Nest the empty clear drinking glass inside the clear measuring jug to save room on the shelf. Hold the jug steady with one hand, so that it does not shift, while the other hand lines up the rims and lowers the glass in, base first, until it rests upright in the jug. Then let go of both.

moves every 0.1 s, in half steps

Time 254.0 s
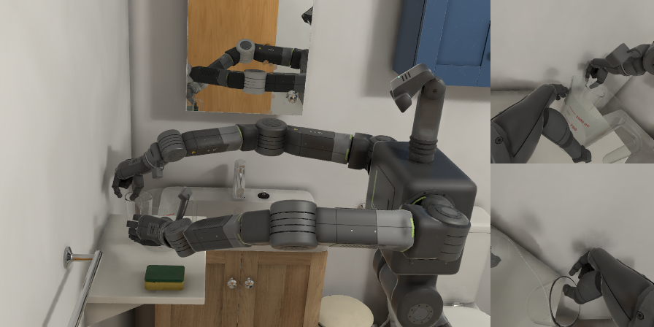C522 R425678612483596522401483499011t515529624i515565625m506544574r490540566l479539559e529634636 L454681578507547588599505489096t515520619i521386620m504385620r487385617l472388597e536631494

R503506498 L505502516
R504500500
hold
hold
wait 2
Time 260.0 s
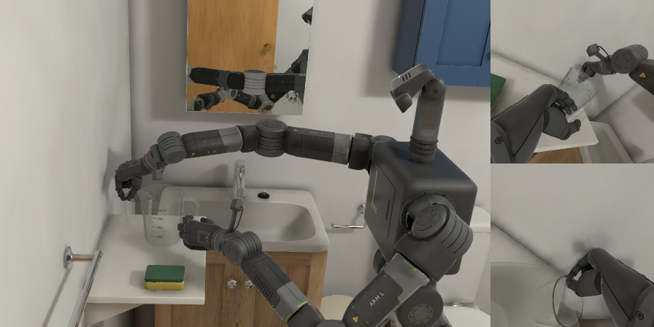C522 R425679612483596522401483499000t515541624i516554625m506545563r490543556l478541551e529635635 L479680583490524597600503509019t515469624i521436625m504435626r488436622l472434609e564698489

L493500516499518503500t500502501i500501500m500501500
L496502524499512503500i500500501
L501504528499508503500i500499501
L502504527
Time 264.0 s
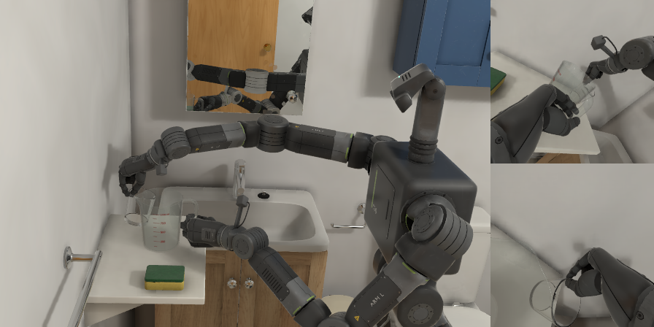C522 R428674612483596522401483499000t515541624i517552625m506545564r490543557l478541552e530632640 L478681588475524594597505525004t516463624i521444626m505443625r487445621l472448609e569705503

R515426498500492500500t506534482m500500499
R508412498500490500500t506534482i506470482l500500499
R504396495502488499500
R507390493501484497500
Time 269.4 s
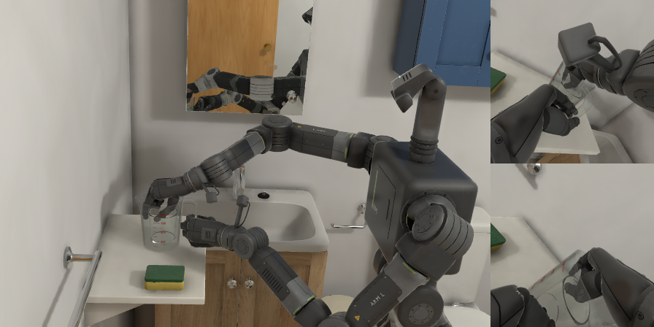C522 R449679583459591510411463472007t514532624i515564625m506543568r490542560l478540554e534637652 L478681588475524594597505525004t515463624i519444626m504443625r487445621l472448609e569705503

R503488498501500502500m500500504l500500503
R503472498m500500502r500500502l500500502
R506454499m500500502r500500502
R510442501m500500502r500500502l501500502
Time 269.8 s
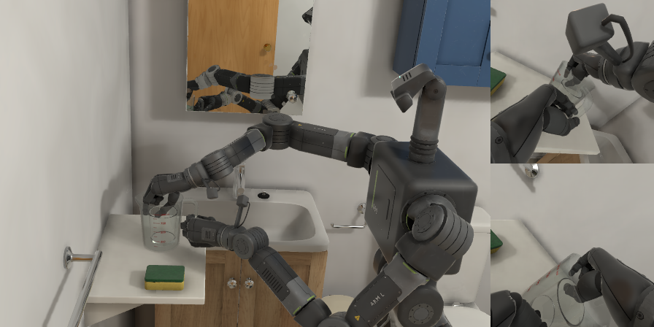C522 R449674583458590510412463471007t515531624i516563626m506543572r490541563l478539558e534634652 L478681588475524594597505525004t515463624i519444626m504443625r487445621l472448609e569705503

R516432504r500500502 Lt501486496i501509497m500503499r501502499
R520420506m500501502 Lt500501500i500501500m500501500r500501500
R532414513r500499501 Li500499500m500499500r500499500l500499500
R545416524 Lt500501500i499498500m500498500r500498500l500498500
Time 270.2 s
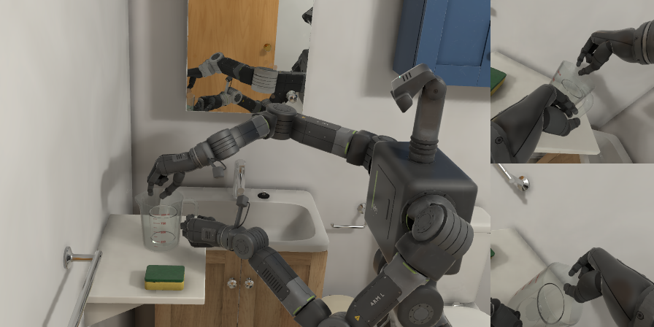C522 R453659585458590511412463471008t515531624i516563626m506544574r490541565l479539559e536627655 L478681588475524594597505525007t515465625i519443626m503443626r487444621l472448609e569705503

R559422532 Lt500501500i499498500m500497500r500497500l500497500
R566428539 Lt500502500i499497500m500497500r500497500l500496500
R566436539 Lt500507499i500493499m500493499r500493500l500492500
R560444536 Lt500506499i502494499m500495499l500492500
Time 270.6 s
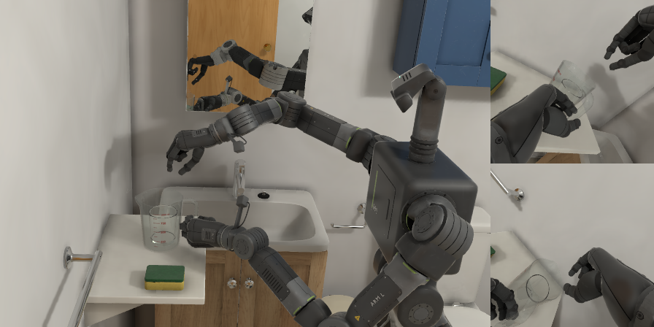C522 R465644593458590510412462471008t515531624i516563626m506544575r490540566l479539559e543620665 L478681588475524594597505525014t515468625i518439626m503438625r487440621l472443609e569705503

R547458527 L504494491t500504500r500495500l500493500
R533466520 L507492477t500501500i502499500l500493500
R521478511 L511488460
L515486451l500497500
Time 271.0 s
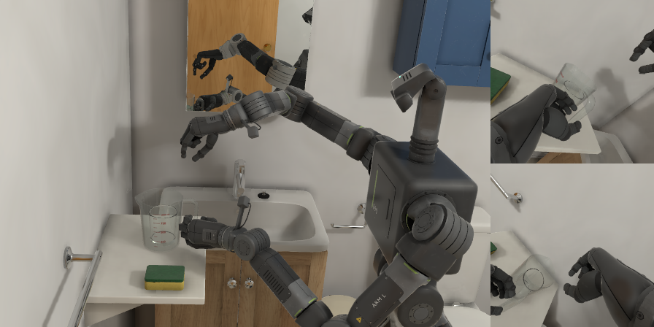C522 R473637598458590510412462471008t515531624i516563626m506544575r490540566l479539559e548618670 L479680584475524594597505525021t515471624i521435625m503435625r487435621l472434609e570705500

L517480443
L520472436
R503498498 L520466436
L518466442
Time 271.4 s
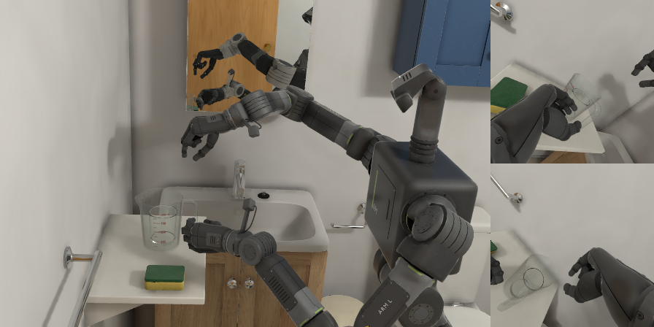C522 R473637598459590510412463471008t515531624i516563626m506544575r490540566l479539559e548618670 L482675572475524594597505525021t515471624i521435625m503435625r487435621l472433609e571704489

L515472451
L512480462
L509486476
hold
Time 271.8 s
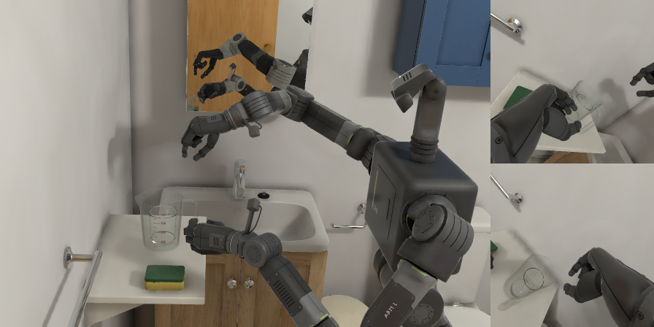C522 R473637598459590510412463471008t515531624i516563626m506544575r490540566l479539559e548618670 L485671564475524594597505525021t515471624i521435625m503435625r487435621l472433609e572702481

L503496498
hold
hold
hold
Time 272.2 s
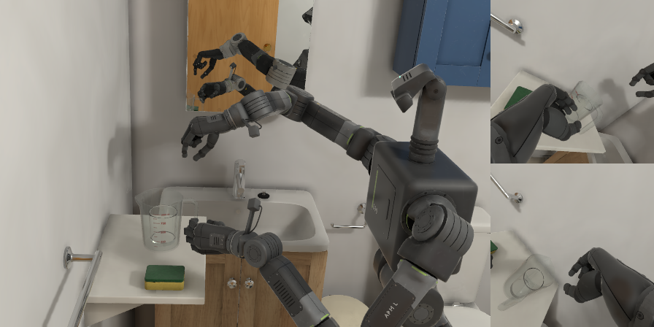C522 R473637598459590510412463471008t515531624i516563626m506544575r490540566l479539559e548618670 L485671564475524594597505525021t515471624i521435625m503435625r487435621l472433609e572702481

hold
hold
hold
hold
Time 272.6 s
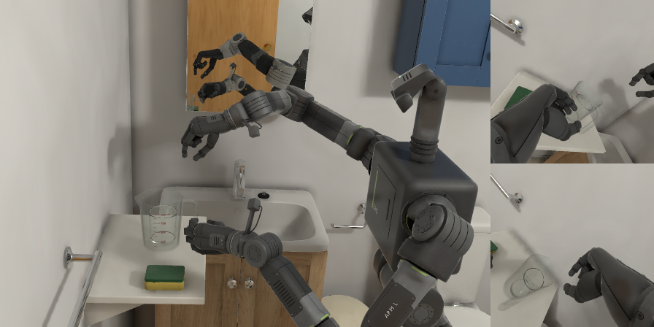C522 R473637598459590510412463471008t515531624i516563626m506544575r490540566l479539559e548618670 L485671564475524594597505525021t515471624i521435625m503435625r487435621l472433609e572702481

done
